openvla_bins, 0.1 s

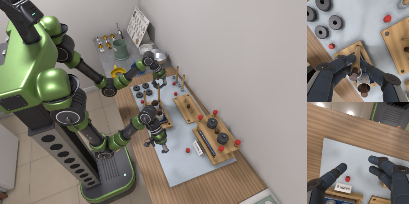R 31 244 968, 4 65 76, -66 -55 51, 43, tips 0 -31 145, 12 30 147, -12 30 147. L 40 -109 1260, 0 64 77, 97 20 -17, 6, tips 0 11 145, 12 -12 146, -12 -12 146. Base. Camera 1085, -4 -65 -76

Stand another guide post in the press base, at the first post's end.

128 128 128 128 128 128 88 128 128 128 128 128 128 128 128 128 128 128 128 128 128 128 0 128 128 128 128 128 128 128 128 128 128 128 128
